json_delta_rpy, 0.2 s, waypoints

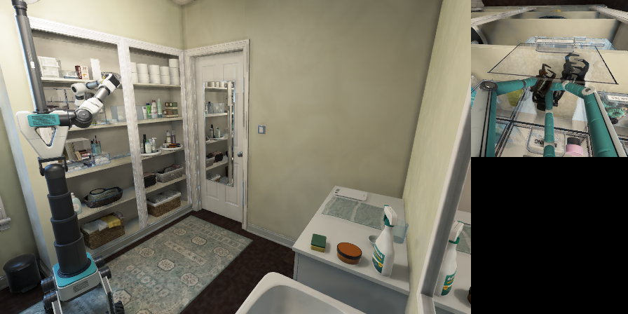R 629 -319 517, 43 -7 -90, 30 95 6, 16, tips 0 -32 199, 5 2 199, -6 2 199. Base. Camera -1749 108 703, 69 -67 -26, -70 -72 0

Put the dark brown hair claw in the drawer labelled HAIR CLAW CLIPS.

{"arm": {"position": {"x": 0.0, "y": 0.4, "z": -0.6}, "grip": 0.08, "thumb": {"thumb_x": 0.0, "thumb_y": 2.0, "thumb_z": 1.0}, "index": {"index_x": 0.0, "index_y": 2.0, "index_z": 0.0}, "middle": {"middle_x": 0.0, "middle_y": 1.0, "middle_z": 0.0}}, "base": {"forward": 0.0, "left": 0.1, "turn_left": 0.0}}
